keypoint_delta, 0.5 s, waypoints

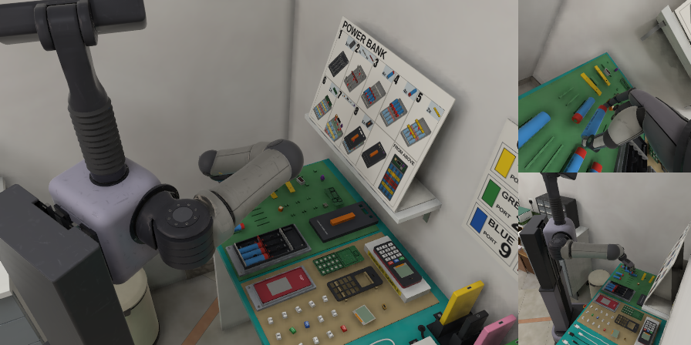R -42 994 991, 0 100 1, 91 -1 41, 41, tips 13 2 105, 13 74 106, 5 37 56, -8 34 51. Base. Camera 1052, 0 67 74, 100 0 0

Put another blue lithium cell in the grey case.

R507501372512499504485501491t501518500i501484500m500500498r500500498 B500500500
